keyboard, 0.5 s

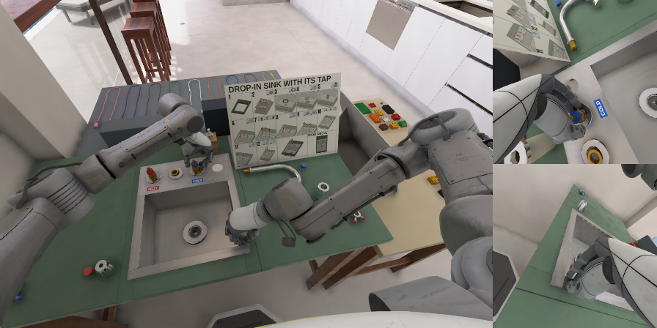R -10 627 239, 0 100 0, -100 0 1, 5, tips 17 40 134, 26 61 136, 7 61 135, -11 44 71. L -186 605 502, -39 90 -17, -83 -43 -35, 33, tips 15 -26 134, 26 -75 135, 6 -76 135, -11 -43 71. Base. Head -12 50. Camera 1497, 0 77 64, 100 0 0

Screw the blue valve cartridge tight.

R> z4 L> w2 q23
